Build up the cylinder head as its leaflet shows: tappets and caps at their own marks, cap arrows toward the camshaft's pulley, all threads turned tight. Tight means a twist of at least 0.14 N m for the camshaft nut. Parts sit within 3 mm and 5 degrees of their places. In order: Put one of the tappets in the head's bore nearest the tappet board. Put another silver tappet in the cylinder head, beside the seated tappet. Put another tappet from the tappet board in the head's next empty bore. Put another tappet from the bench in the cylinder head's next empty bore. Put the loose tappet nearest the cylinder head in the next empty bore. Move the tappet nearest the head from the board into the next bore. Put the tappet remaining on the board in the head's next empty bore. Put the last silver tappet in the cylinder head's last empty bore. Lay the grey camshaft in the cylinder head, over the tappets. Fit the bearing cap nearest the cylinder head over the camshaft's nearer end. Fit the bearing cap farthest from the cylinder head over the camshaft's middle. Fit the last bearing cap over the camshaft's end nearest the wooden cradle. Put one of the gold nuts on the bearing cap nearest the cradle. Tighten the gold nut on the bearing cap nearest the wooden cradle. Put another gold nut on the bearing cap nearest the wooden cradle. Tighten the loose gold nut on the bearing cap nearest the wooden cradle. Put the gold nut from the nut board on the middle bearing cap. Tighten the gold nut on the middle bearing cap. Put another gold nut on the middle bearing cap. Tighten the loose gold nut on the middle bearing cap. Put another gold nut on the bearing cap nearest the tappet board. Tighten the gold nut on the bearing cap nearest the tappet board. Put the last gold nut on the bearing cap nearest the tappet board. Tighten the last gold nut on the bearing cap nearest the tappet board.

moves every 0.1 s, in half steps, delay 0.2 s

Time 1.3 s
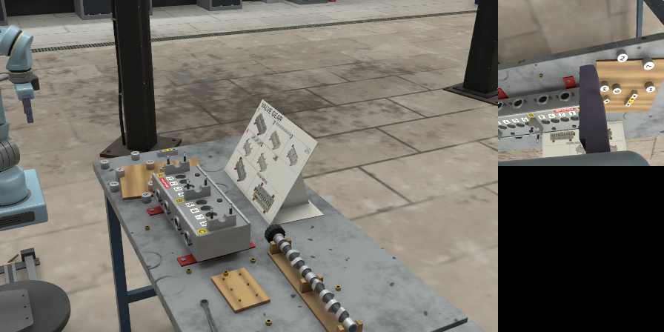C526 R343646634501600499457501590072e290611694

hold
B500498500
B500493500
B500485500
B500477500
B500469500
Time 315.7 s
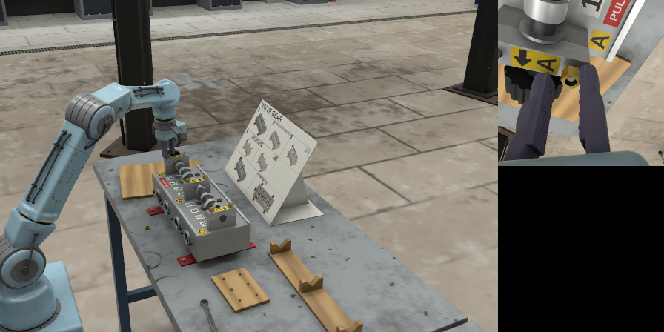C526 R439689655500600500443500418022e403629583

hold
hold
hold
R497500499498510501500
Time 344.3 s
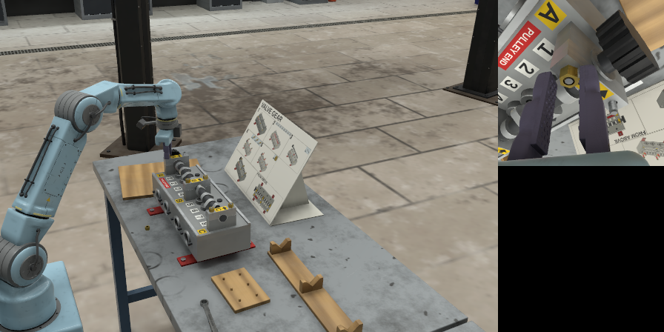C526 R441690659500600500500500600020e394630593

R492500494500392500500
R493500492501392502500
R495500491501390502500
R498500492500394500500
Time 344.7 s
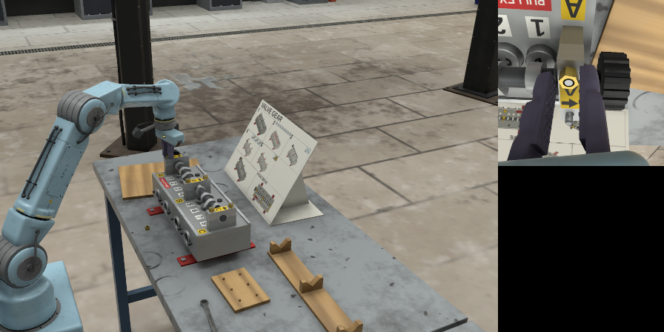C526 R439690658500600500427500568020e396629590

R498498492502394499500
R501498491503396501500
R503500491501398502500
R504502492500398500500
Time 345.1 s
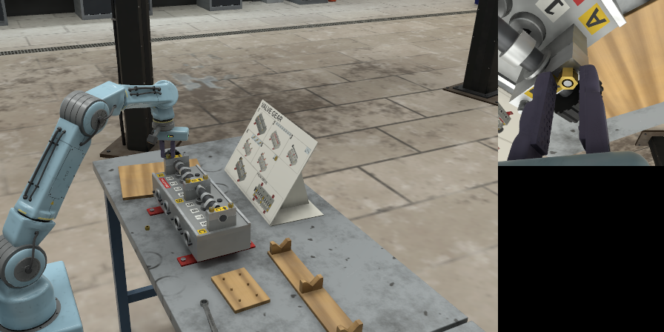C526 R438690656500600500400500493020e399629586

R506500494500396500500
R506498494501398502500
R506500498501418502500
R505500503501444502500
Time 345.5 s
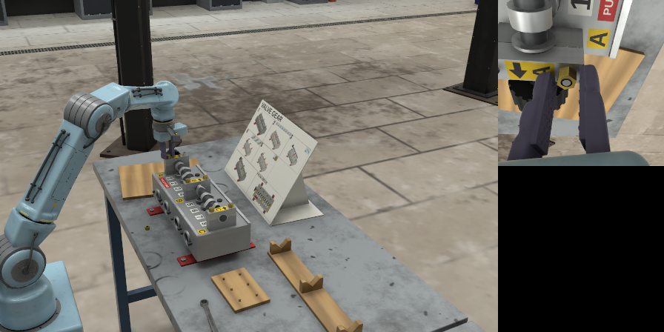C526 R439690654500600500434500425020e403629583

R504500505500470500500
R503502501500490500500
hold
R500500500
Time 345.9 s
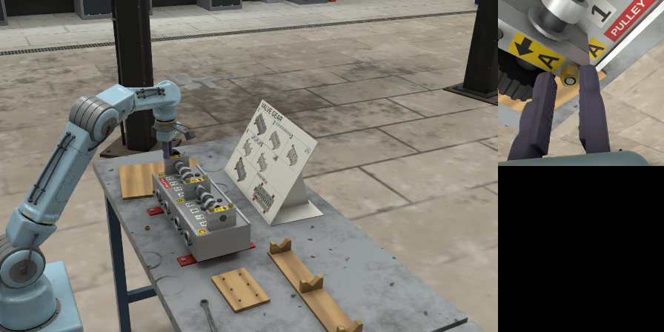C526 R440690655500600499474500403020e406630582

R500500500500500500480
R500500500
hold
hold
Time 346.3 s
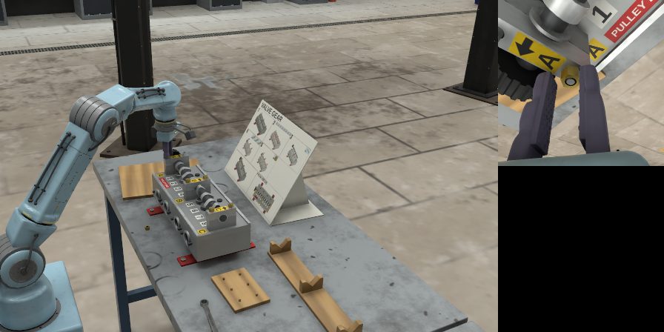C526 R440690655500600500475500403020e406630582

hold
hold
R499500498500502500500
R499500498500514500500
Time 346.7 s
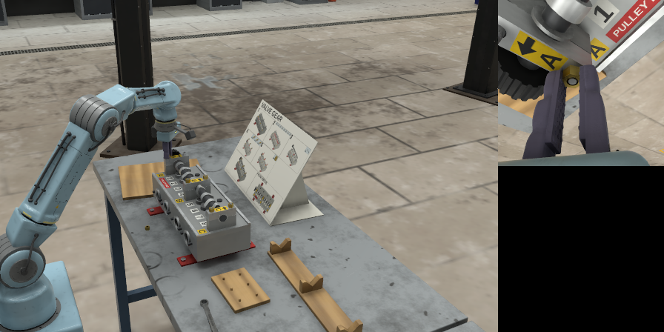C526 R440690655500600500475500403012e406630582

R499500498500532500500
R498500501500562500500
R496500501499588498500
R496500501497602499500
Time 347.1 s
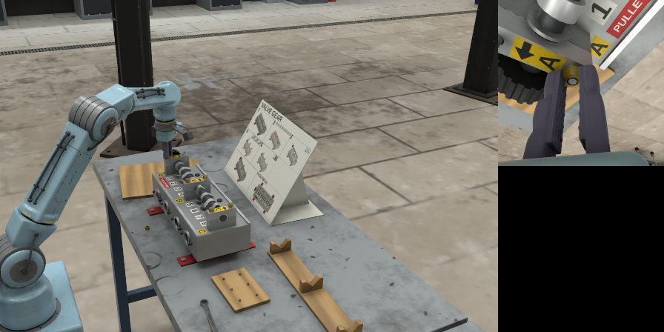C526 R440690655500600500459500409012e405630582

R497500503497604499500
R499500503497604499500
R499500503497604499500
R501500504499608498500
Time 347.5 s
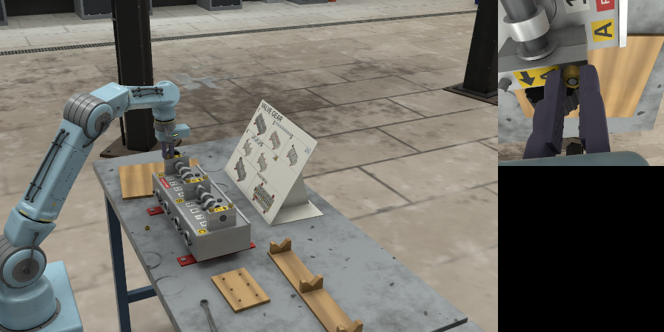C526 R439690656500600500408500461012e402629584

R501500504499610498500
R503500503497610499500
R503500503498608501500
R504500501498608501500
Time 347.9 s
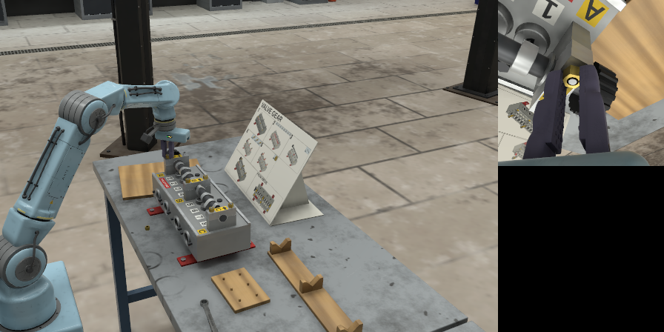C526 R439690657500600501408500540012e398629588

R504500501497606499500
R504500501497606499500
R506500498499606498500
R506500498500606500500
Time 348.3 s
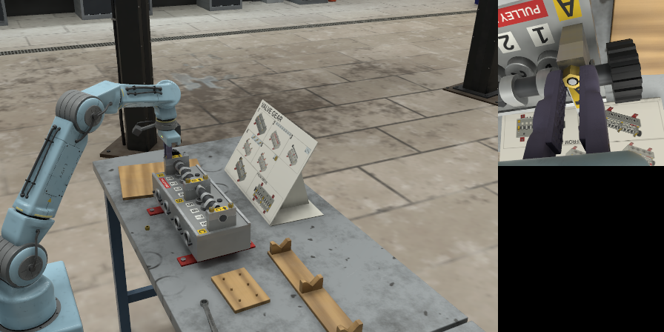C526 R440690658500600500467500594012e395630591

R505500496498608501500
R505500496498608501500
R505498494499610498500
R505498494499608498500
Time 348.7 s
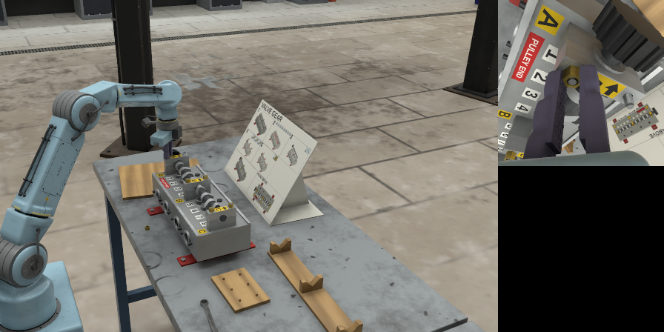C526 R441690658500600500545500590012e392630594

R502498493497608499500
R502498493500606500500
R502498493500592500500
R501498496500570500500e493500504
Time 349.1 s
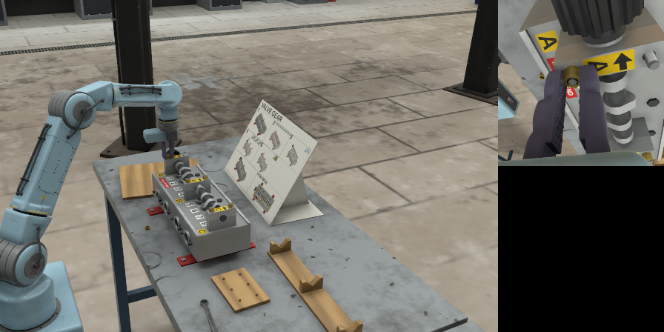C526 R442691657500600500596500529012e388630597

R501498496499556498500
R501498496499552498500
R501498496500552500500
R499498496500552500500
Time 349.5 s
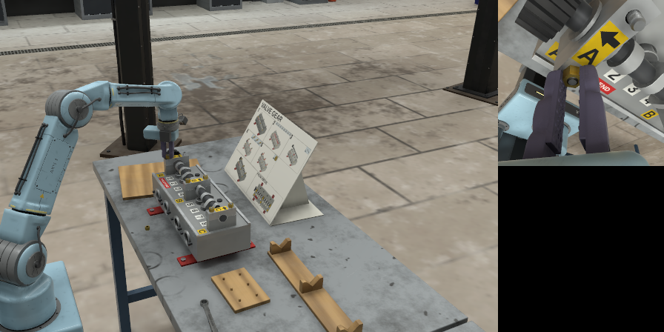C526 R442691656500600500597500477012e385631599

R499498496500552500500
R499498498500554500500
R499498498499540498500
R500498500499518498500
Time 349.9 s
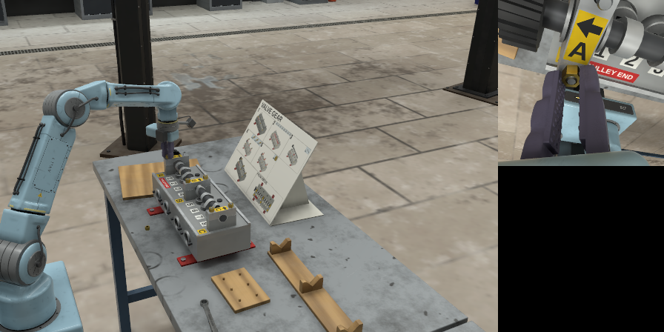C526 R442691655500600500581500442013e383631600

hold
hold
R500498500500500500510
R500498500500500500506
hold
